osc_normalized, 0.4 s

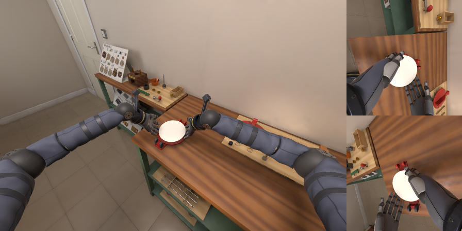R 608 -9 112, 36 88 -30, 39 -43 -82, 30, tips 55 104 74, 27 144 97, 4 153 102, -17 144 98, -40 123 85. L 612 34 114, 11 -95 -30, -49 -31 82, 29, tips 56 -104 74, 27 -143 97, 5 -152 102, -17 -144 98, -40 -123 85. Base. Head 0 40. Camera 135 0 561, 76 0 -64, 0 -100 0

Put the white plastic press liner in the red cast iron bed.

[-0.001, 0.000, -0.010, 0.000, 0.000, 0.000, 0.40, 0.000, 0.000, 0.000, 0.000, 0.000, 0.000, 0.002, 0.005, -0.006, -0.003, -0.002, 0.006, 0.000, 0.000, 0.000, 0.003, 0.001, -0.012, 0.000, 0.000, 0.000, 0.40, 0.000, 0.000, 0.000, 0.000, 0.000, 0.000, -0.002, -0.009, -0.003, -0.006, -0.006, -0.002, 0.000, 0.000, 0.000, 0.000, 0.000, 0.000, 0.000, 0.000]
